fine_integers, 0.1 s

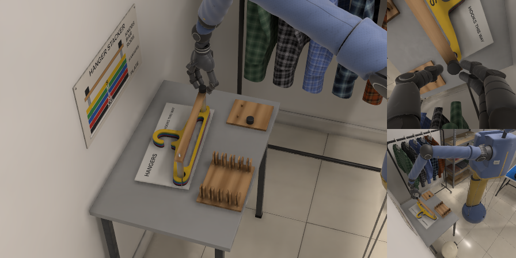R 34 -1064 950, -1 1 -100, 2 -100 -1, 37, tips 0 -30 176, 15 29 178, -15 29 178. Base. Camera 1211 302 2504, -45 -55 -71, -75 66 -3
3414,-106386,95037,-31348,-328,105,3684,0,-3025,17646,1517,2896,17826,-1517,2921,17833,0,0,0

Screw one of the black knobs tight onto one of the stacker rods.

3428,-106387,95036,-31349,-302,113,2652,0,-2525,17646,1517,2396,17826,-1517,2321,17833,0,0,-3
